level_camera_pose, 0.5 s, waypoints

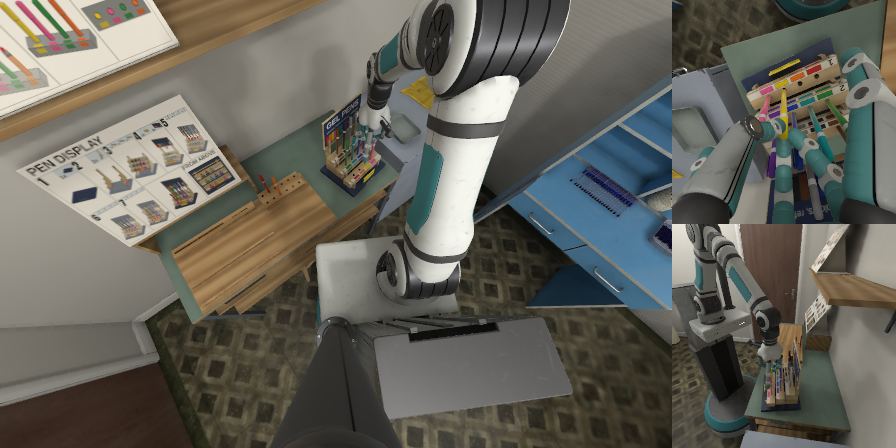R 123 646 584, 0 100 1, -86 0 51, 6, tips 0 -10 147, 89 -29 145, 6 9 147, -7 9 147, -89 -29 145. Base. Camera 1706, 0 93 36, 100 0 0
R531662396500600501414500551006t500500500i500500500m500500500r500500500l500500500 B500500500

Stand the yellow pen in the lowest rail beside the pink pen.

R531663395500600500414500551000t500508495m495494496r505494496
